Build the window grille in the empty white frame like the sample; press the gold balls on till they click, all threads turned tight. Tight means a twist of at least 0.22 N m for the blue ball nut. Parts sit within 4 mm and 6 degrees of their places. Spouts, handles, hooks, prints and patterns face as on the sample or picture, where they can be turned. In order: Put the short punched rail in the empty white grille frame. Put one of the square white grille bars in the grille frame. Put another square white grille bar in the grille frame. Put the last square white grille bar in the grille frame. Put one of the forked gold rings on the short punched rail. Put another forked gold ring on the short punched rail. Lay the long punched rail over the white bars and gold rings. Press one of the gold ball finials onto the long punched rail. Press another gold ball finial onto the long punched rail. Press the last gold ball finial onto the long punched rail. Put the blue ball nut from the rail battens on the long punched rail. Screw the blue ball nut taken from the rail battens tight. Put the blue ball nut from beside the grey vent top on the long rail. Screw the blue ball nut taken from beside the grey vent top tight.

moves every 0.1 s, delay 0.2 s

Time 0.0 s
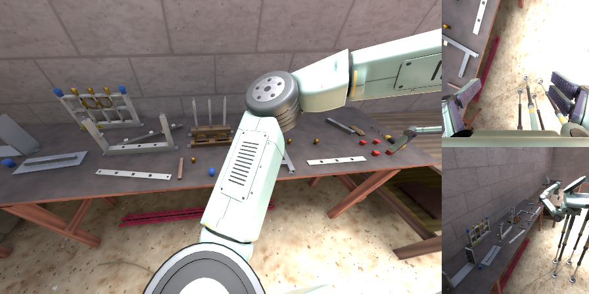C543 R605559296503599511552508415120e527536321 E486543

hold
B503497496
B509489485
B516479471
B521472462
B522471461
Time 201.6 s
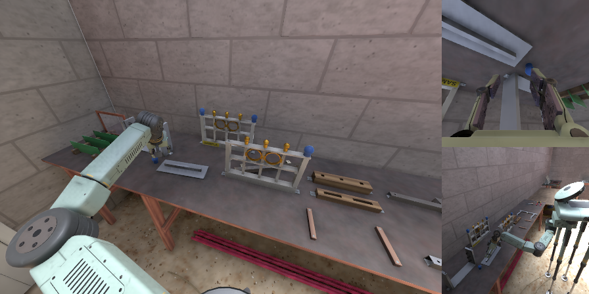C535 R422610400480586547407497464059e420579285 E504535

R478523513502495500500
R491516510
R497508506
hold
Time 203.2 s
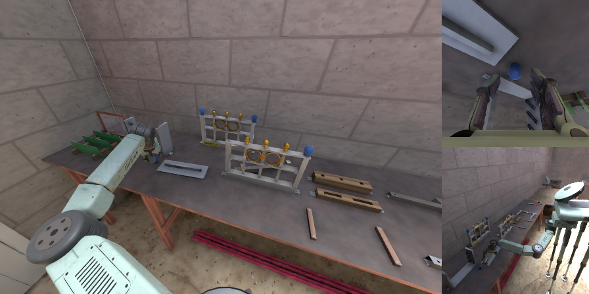C535 R409622406476584548410500455059e421585287 E504535

R494518513500500500486
R495516511
R496513508
R498507504
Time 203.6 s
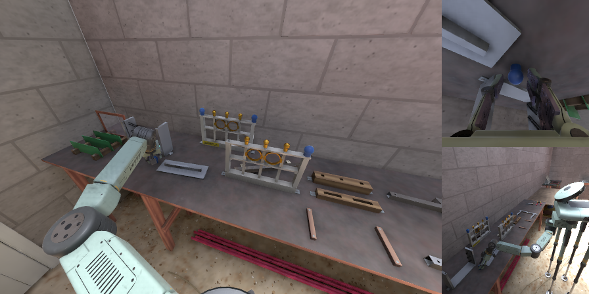C535 R407628411476584549410500456044e424588292 E504535

R500502501
hold
R500500500500500500461
hold
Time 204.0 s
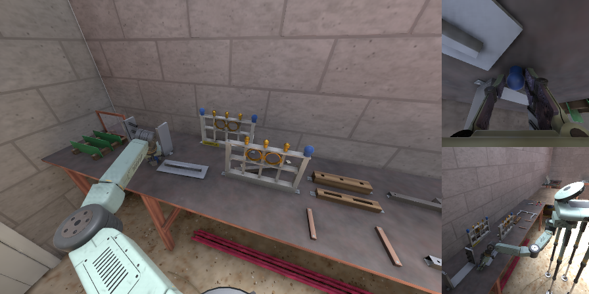C535 R406632414476584549410500456039e425589294 E504535

hold
hold
hold
hold
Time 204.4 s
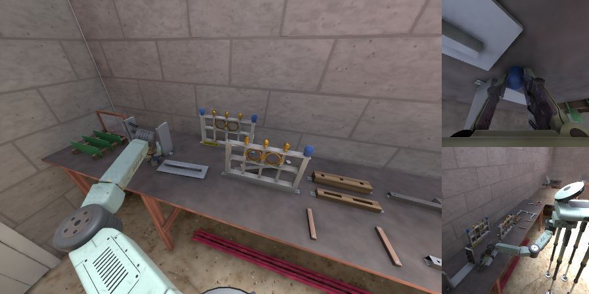C535 R406632414476584549410500456031e425589294 E504535

hold
hold
R500492500e501501502
R500483500e501496503
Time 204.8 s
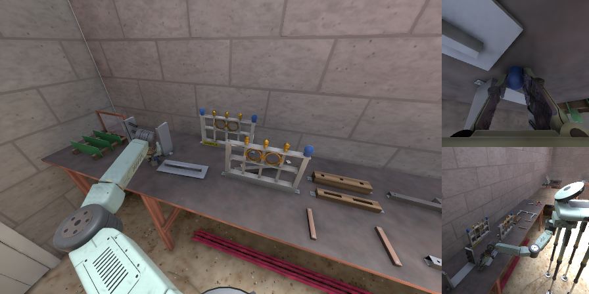C535 R406632414476584549410500456030e425589294 E504535

R500473500e500485502
R500465500e500480502
R500470500e501484502
R501480500e501491503
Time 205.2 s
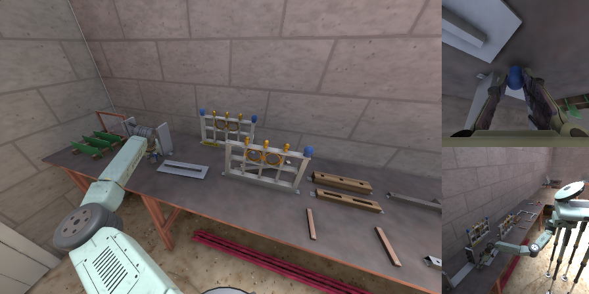C535 R406628414476584549410500456030e425587294 E504535

R500491500e501496502
hold
hold
hold
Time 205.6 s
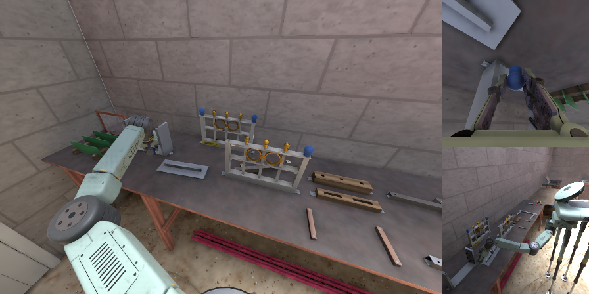C535 R406616414476584549410500456030e426582295 E504535

R500500500
hold
R504498499
R511495497500501500500
